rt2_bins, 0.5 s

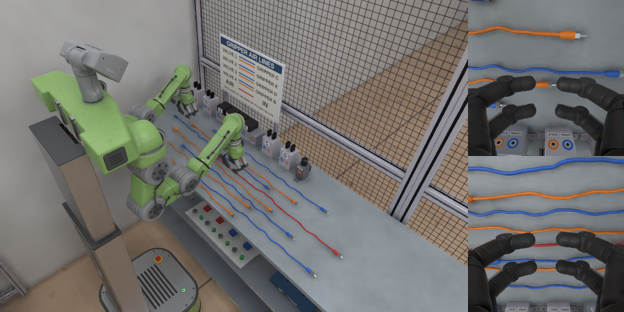R 491 -143 101, 0 -1 -100, 0 100 -1, 21, tips 18 -19 130, 18 19 131, -18 19 131, -18 -19 131. L 579 331 94, 0 -1 -100, -1 100 -1, 21, tips 18 18 130, 18 -19 131, -18 -19 131, -18 19 131. Base. Camera -265 -977 1217, 49 54 -68, 75 -67 1

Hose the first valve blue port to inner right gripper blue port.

0 129 123 127 129 128 128 212 128 128 128 128 128 128 128 128 128 128 128 128 129 122 129 129 128 128 212 128 128 128 128 128 128 128 128 128 128 128 128 154 47 128
